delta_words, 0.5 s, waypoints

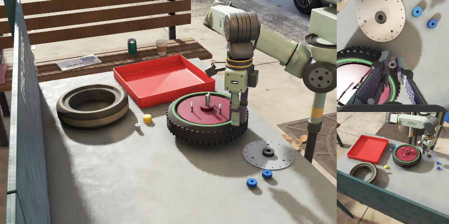R 161 542 919, 0 100 -1, -37 -1 -93, 13. Camera 1547, -2 49 87, 100 4 0

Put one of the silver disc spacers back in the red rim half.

R left 31 up 19 away 96 tipaway 1 cw 8 close 13
